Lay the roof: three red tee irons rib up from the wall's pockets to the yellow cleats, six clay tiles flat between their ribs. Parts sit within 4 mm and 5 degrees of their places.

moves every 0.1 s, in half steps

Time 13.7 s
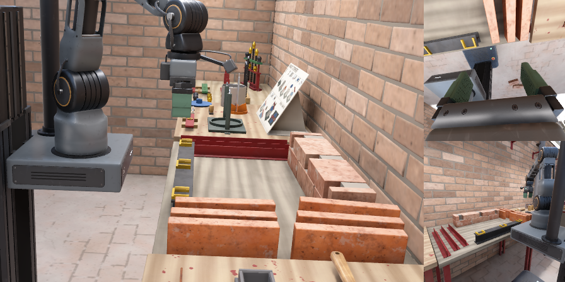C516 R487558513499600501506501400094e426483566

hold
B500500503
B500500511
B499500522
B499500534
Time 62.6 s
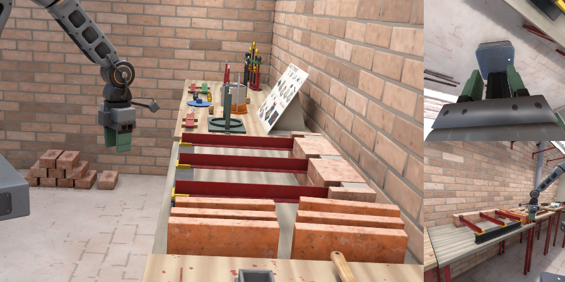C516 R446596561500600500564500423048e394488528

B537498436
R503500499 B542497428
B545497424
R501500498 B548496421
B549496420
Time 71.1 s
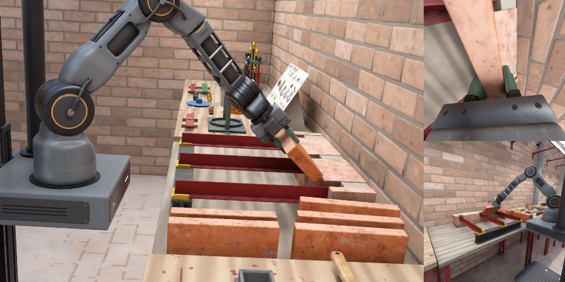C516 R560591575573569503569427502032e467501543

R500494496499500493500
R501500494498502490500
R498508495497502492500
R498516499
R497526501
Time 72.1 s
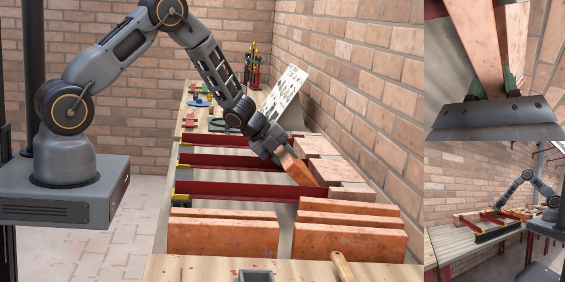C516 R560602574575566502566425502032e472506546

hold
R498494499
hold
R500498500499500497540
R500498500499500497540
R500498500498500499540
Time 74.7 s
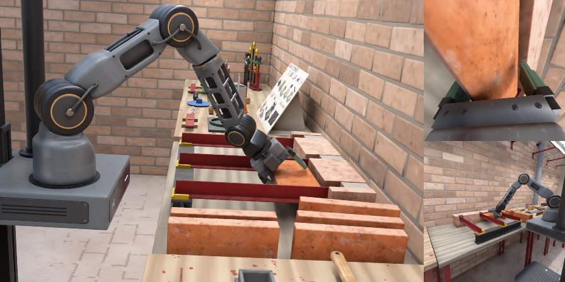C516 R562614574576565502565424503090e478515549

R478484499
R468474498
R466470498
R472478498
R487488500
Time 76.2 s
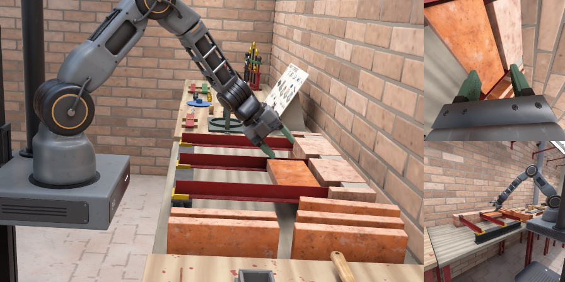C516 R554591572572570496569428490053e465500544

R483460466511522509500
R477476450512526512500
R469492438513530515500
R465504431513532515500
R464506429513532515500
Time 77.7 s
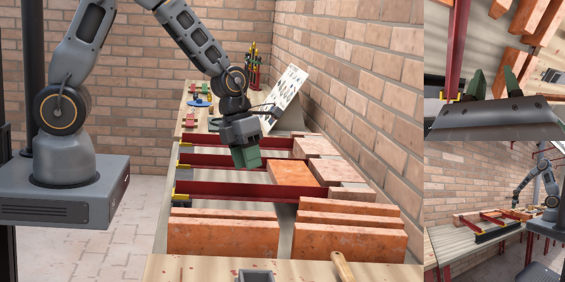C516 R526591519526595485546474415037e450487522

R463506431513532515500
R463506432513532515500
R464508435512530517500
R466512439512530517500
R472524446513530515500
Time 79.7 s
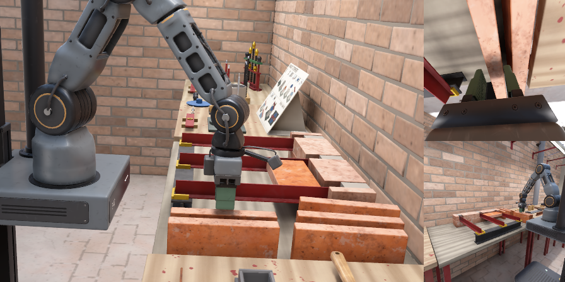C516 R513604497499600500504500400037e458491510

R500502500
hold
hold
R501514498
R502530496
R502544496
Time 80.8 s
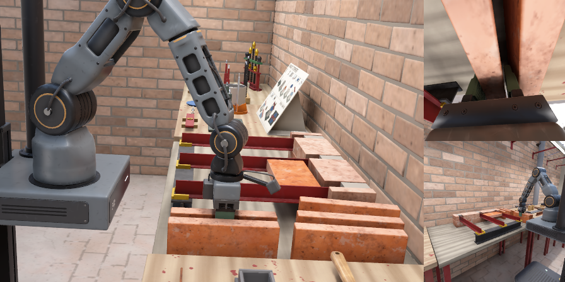C516 R513617497499600500504500400037e467498508

hold
R500500500500500500463
hold
hold
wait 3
R500496500
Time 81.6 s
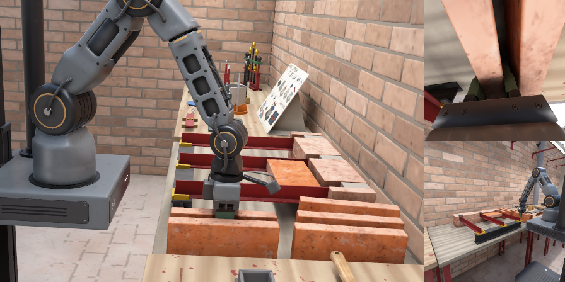C516 R513617497499600500504500400032e467498508

R500478500
R500452500
R502416501
R503384499501500498500
R501374498
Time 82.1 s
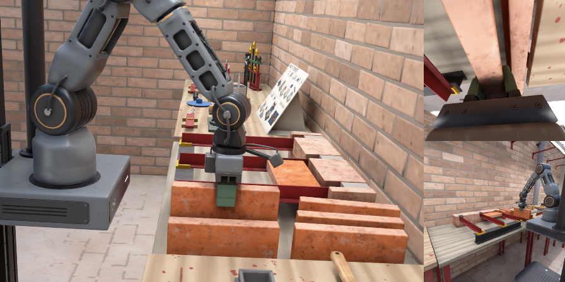C516 R513599497499600500504501400032e457491510

R500380500
R504404511496494498500
R507430523493488497500
R509458539489480495500
R511478553486472496500
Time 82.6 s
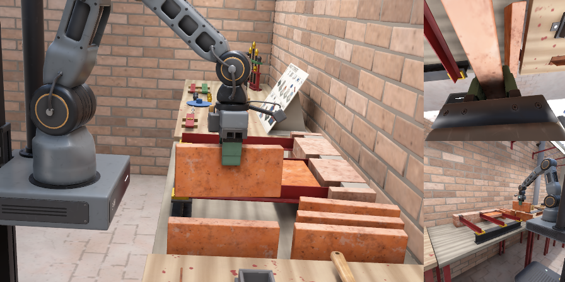C516 R514581503501600494515494401032e444485515

R514488561485468495500
R513490563483466494500
R511490562483466494500
R513490563484466493500
R513492563484468491500
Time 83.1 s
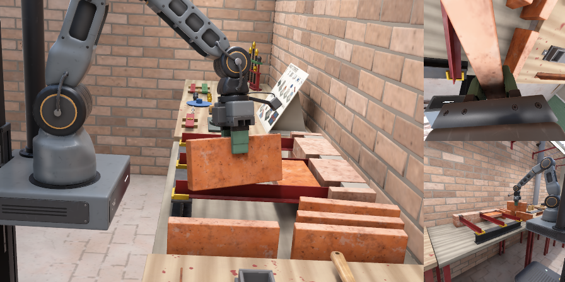C516 R519581520511597480545477414032e443485521

R509492561484468491500
R509492561487466490500
R510492560487466490500
R511494558486466487500
R511494558487468485500
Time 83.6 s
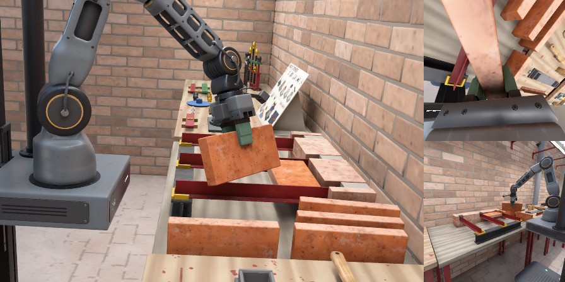C516 R522582536529592473566461436032e443485526

R509494557487468485500
R509496557488468483500
R509496557490468482500
R508496554490468482500
R509496552490468482500
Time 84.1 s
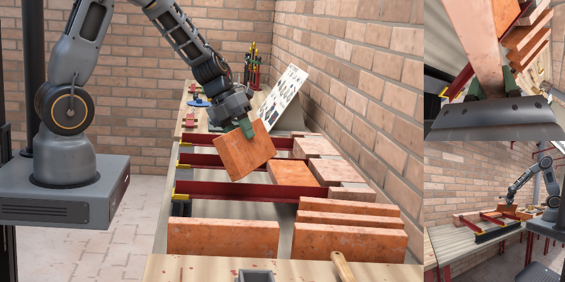C516 R525583551550583477575445463032e444486531

R509498552490468482500
R508496554493466481500
R508496554494466480500
R509498552496468480500
R510500551495470482500
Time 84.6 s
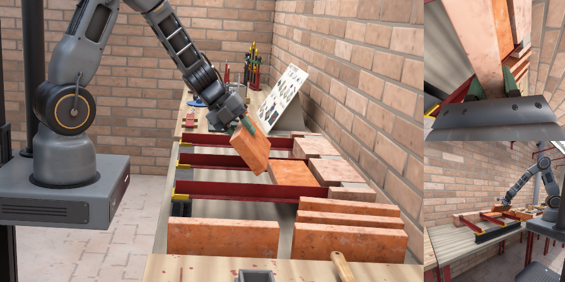C516 R529584566568573492572431490032e446488536

R509502544497472483500
R506508536496476485500
R502518521498486490500
R499524508499494493500
R497514501
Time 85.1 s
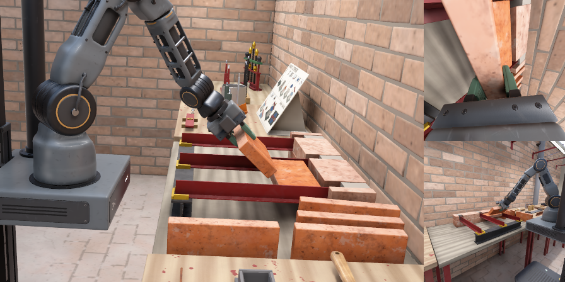C516 R530591574574567502567426503032e451491541

R498500499
R501492498
R499492497
hold
hold
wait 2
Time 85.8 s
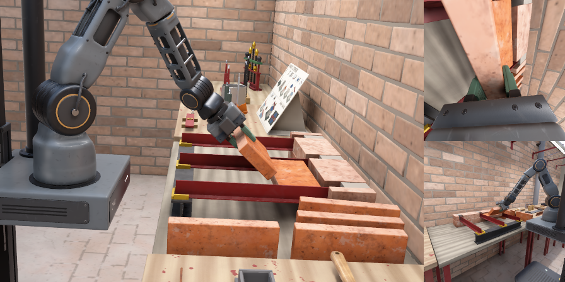C516 R531591573574567502567426503032e451491541

R501496498501500494500
R502502496
R500510496502500496500
R497518497
R496528498
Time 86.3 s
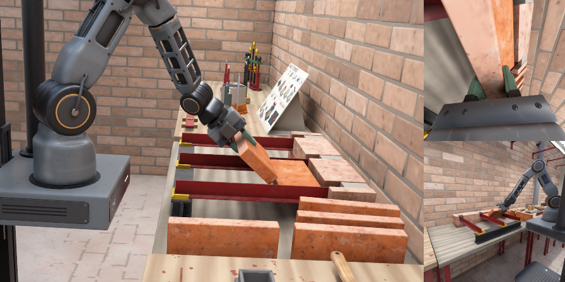C516 R531595573575566503566425502032e454493543

R498534499
R498526499
R496512498
R496500498
hold
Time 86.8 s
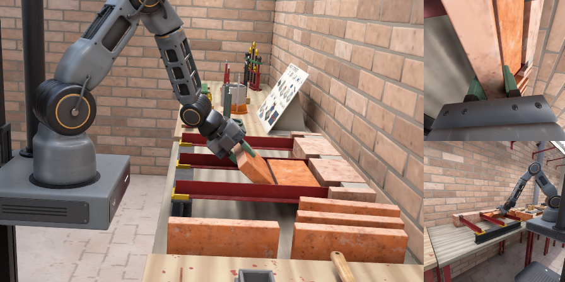C516 R531602573576565502565424502032e459496546

hold
R500500500501500498540
R500500500501500498540
R500500500500500500540
R500498500500500500540
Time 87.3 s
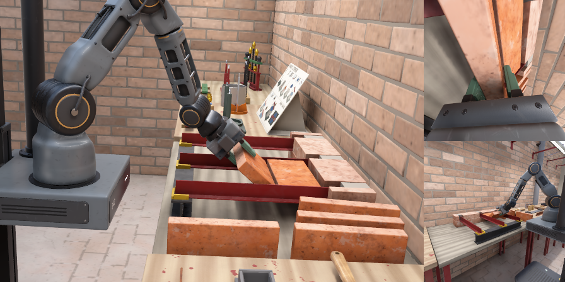C516 R531602573576565502565424502041e459497546

R500500500500500500540
R498500499500500500538
hold
hold
hold
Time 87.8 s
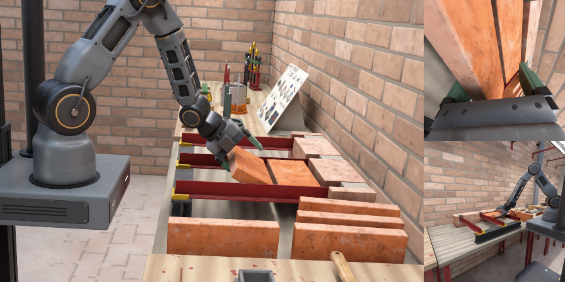C516 R531602573577564502564423502091e459497546

hold
R500500500
R502508501
R504516500
R509526500
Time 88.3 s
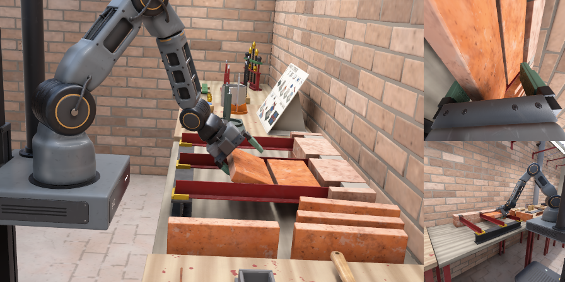C516 R532605573577564502564423502091e460498547

R509534500
R509536500
R509532500
R507526499
R505520498
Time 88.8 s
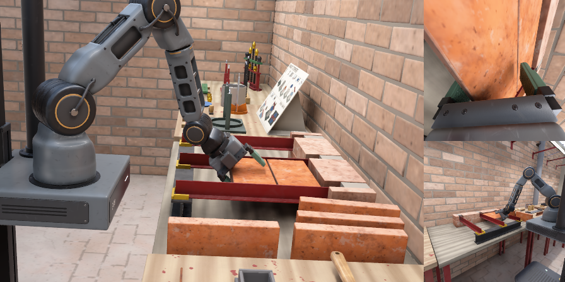C516 R534614573577564503564423502091e467505551

R503510499
R496504498
R483490499
R470476497
R466468498
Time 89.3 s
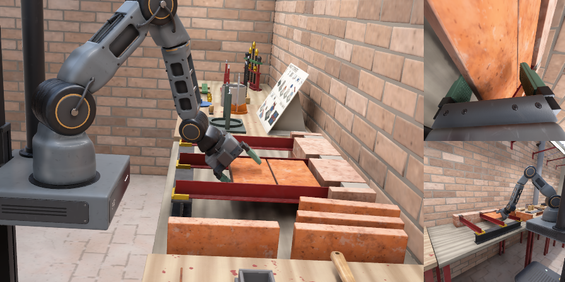C516 R530611573577564502564423502090e465503551

R468470498
R480482500
hold
R500500500
hold
hold
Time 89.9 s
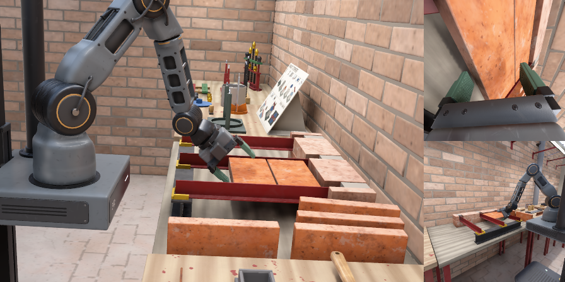C516 R526608573576564502564424502090e460499549

R503494493
R508488486
R512490488
R515498496
R514498502
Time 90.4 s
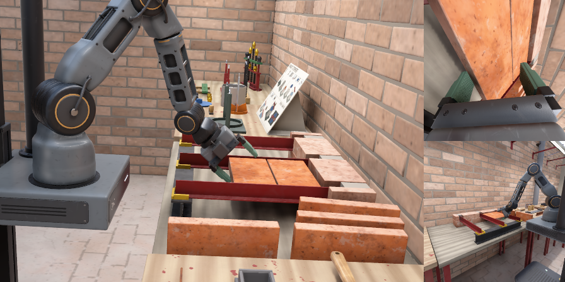C516 R528607571576565503565424503091e460498547

R513498501
R508498501
R502498501
R490488502
R480480500
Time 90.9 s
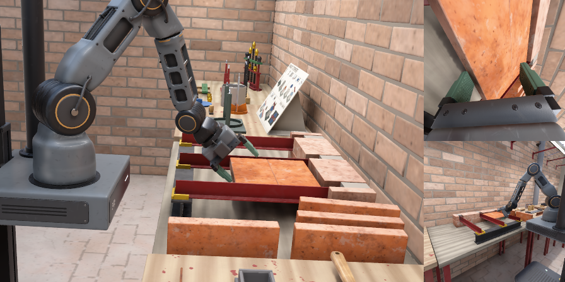C516 R528606571576565502565424503090e460497547

R481484498
R494494499
hold
hold
R498480499501506503460
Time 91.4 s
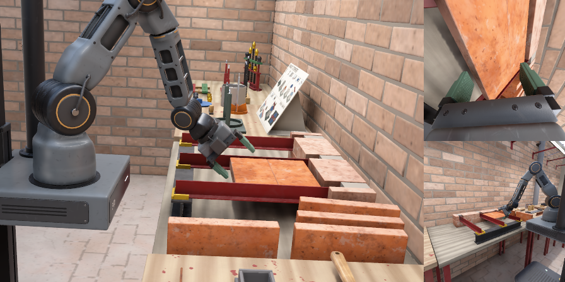C516 R526604571576564502564424502090e457496546

R498460499504510506460
R499448497506514507460
R501446494506516507500
R500450485507518510500
R497458472508522512500
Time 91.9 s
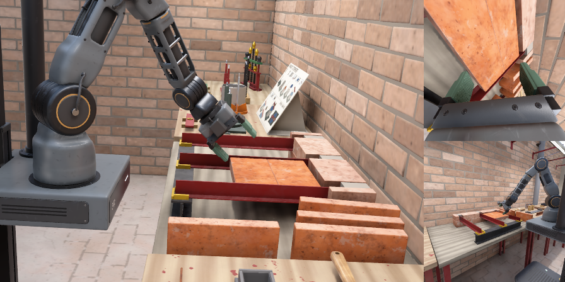C516 R525591569572570496569428490090e448489539

R494472455509526515500
R492488439510528516467
R491498428510530516500
R491504423510532518500
R490506425510532518500
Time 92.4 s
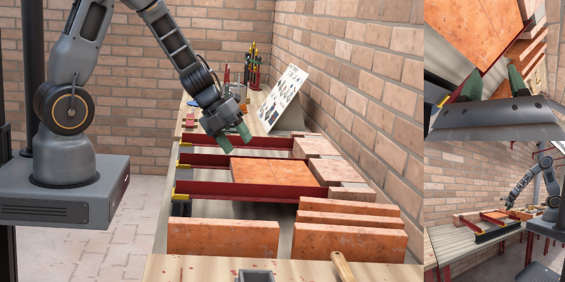C516 R523588552557581485573441464050e443486531

R490508425510532516500
R489506423510532516500
R489506423510532518500
R490506425510532518500
R490506425510530518500
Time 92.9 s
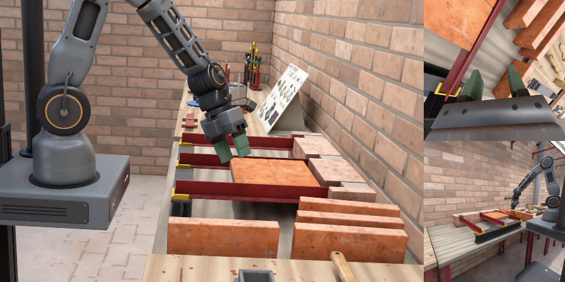C516 R520590532538590479566458438049e443485525

R490506425510530518500
R488506424510532518500
R488506424510532518500
R490506425510532518500
R489504427510532516500
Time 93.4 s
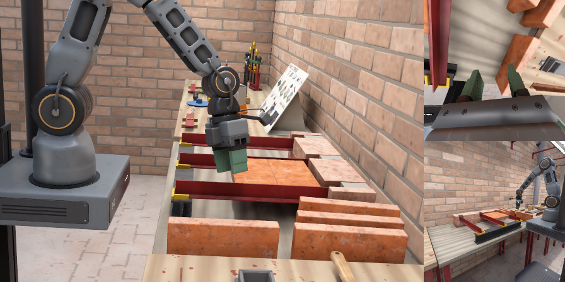C516 R517591511516597481550475417049e446486520

R489504427510530516500
R487506426510530518500
R489506427510530518500
R489510431510532518500
R491518439510532518500
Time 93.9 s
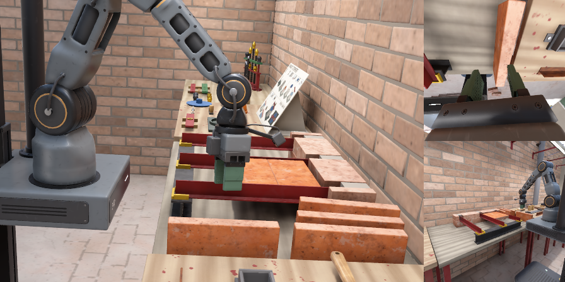C516 R513593492496599490527491404049e453489512

R493534453508530517500
R493546466509528515500
R497544483506520511500
R498534495503514508500
R499520502
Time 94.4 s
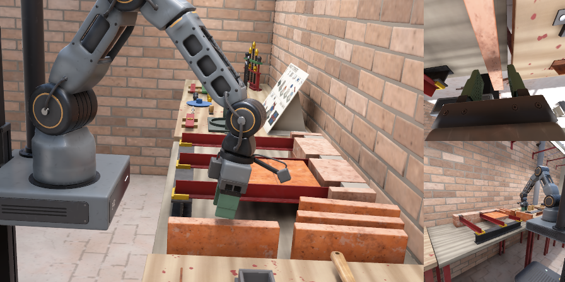C516 R512603484482598499505500400049e463495505

R500508500502502501500
hold
hold
hold
hold
hold
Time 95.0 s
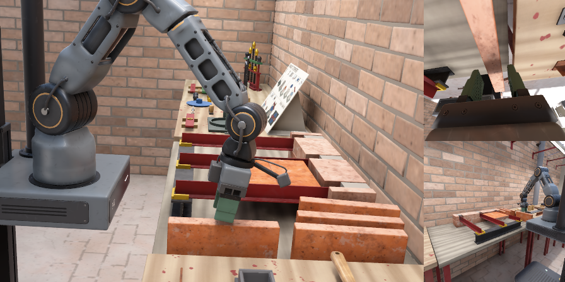C516 R512604484482598500504501400049e464496504

R502514501500502500500
R504530500
R504542500
R503548499
R502544501
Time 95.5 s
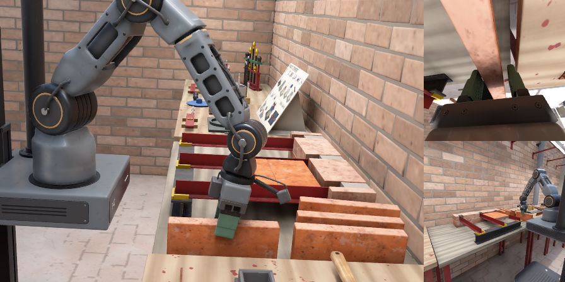C516 R513614484482598500503501400049e469500502

R502532501
R500516500
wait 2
R500500500
R500500500500500500460
R500500500500500500460
R500500500500500500460
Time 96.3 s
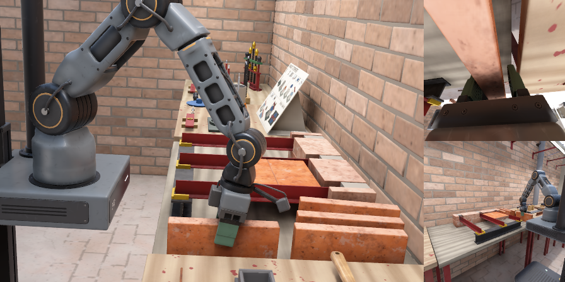C516 R513617484482598500503501400049e472502501

hold
R500500500500500500460
hold
R500496500
R500478500
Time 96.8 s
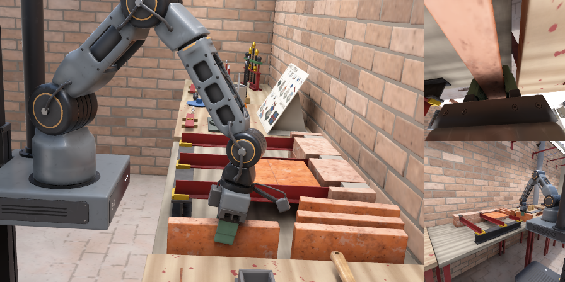C516 R513617484482598500503501400032e471502502

R500452500
R501416498
R503384499
R503374499
R501382503
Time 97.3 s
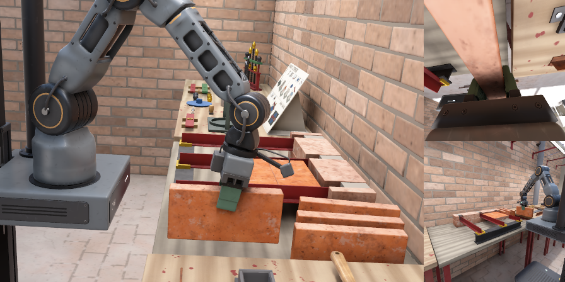C516 R513596484481598500503501400032e460493506

R499404513496494498500
R497428525493486497500
R494458546488478497500
R492478560486472498500
R491488568484470497500
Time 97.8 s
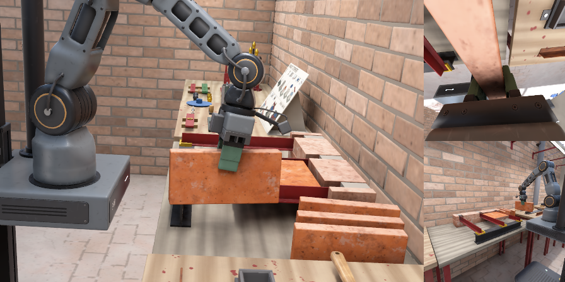C516 R512581493484598489519492402032e449487513

R490488570485468495500
R489488572484466493500
R492490571484466493500
R492492571484468493500
R492492571484468491500
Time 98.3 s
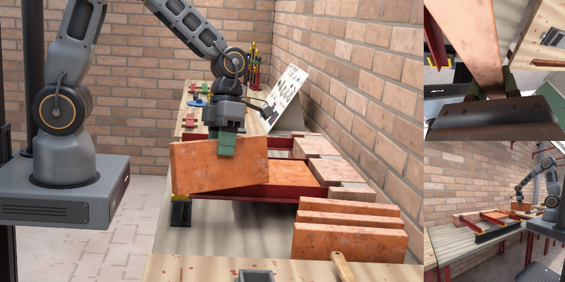C516 R509581512497596471547475415032e441485521

R490492570487466490500
R491492568487466490500
R490494566485468489500
R492496567486468487500
R491496564489468486500
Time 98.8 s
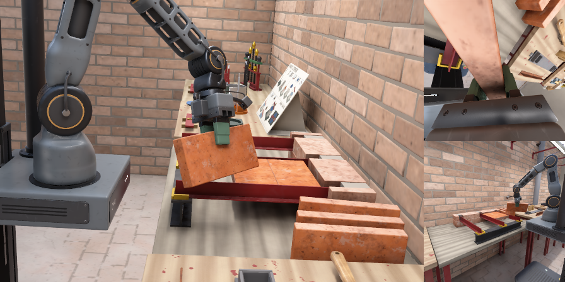C516 R507581530518590461567459438032e436484525

R491496562490468484500
R492496560489468482500
R491496562490466482500
R491496562490468482500
R492498560491468481500
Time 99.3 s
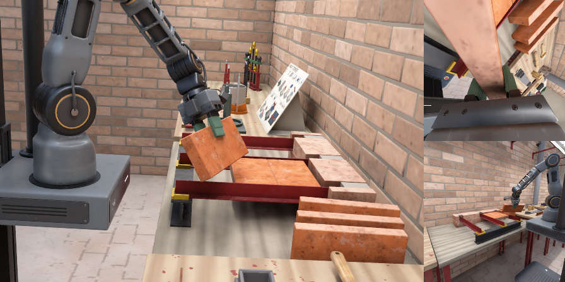C516 R506582547544581463575443466032e434484529

R491500562493468481500
R490498561495468482500
R490498561496466480500
R491500559496468480500
R489506552495472482500
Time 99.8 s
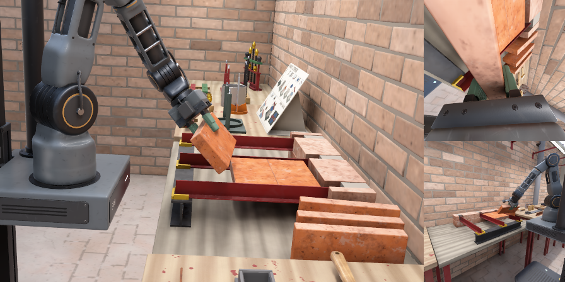C516 R504584564567571477571430492032e434484534

R491510544496476485500
R494520528498484490500
R497524512499494493500
R497516501
R498502499499500497500
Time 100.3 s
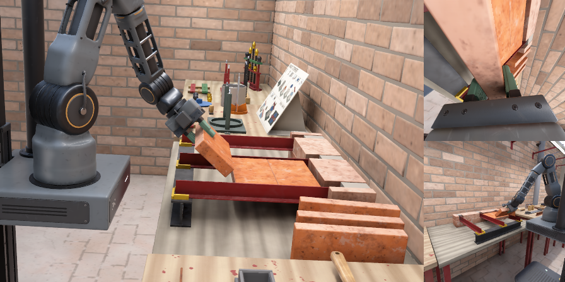C516 R503590571574565485566425502032e438487541

R498494499
hold
hold
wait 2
R499500502498500495500
R499506502
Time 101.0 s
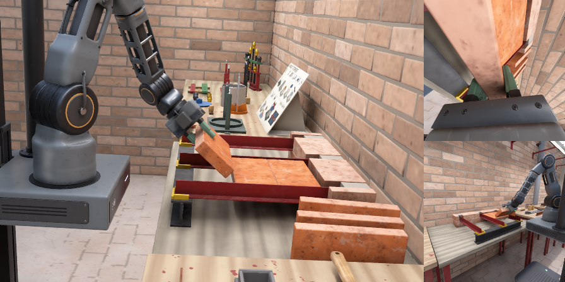C516 R503591571574565485566425502032e439487542

R499514502
R497520501
R498530499
R498534499
R496526498
